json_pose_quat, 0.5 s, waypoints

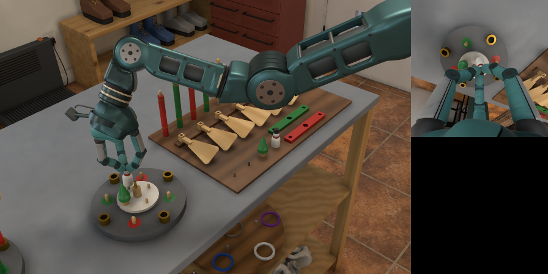R 405 509 102, 1 0 -100, 26 -97 1, 5, tips 0 -6 151, 11 6 152, -11 6 152. Base. Camera -298 685 690, 70 -38 -60, -51 -86 -5
{"arm": {"position": [0.405, 0.509, 0.102], "rotation": [0.002, 0.992, 0.130, 0.002], "gripper": 0.005, "thumb": [0.000, -0.006, 0.151], "index": [0.011, 0.006, 0.152], "middle": [-0.011, 0.006, 0.152]}, "base": [0.000, 0.000, 0.000]}

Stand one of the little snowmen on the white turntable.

{"arm": {"position": [0.404, 0.513, 0.102], "rotation": [0.038, 0.991, 0.130, 0.010], "gripper": 0.000, "thumb": [0.000, -0.001, 0.149], "index": [-0.003, 0.001, 0.145], "middle": [0.002, 0.002, 0.145]}, "base": [0.001, 0.000, 0.000]}
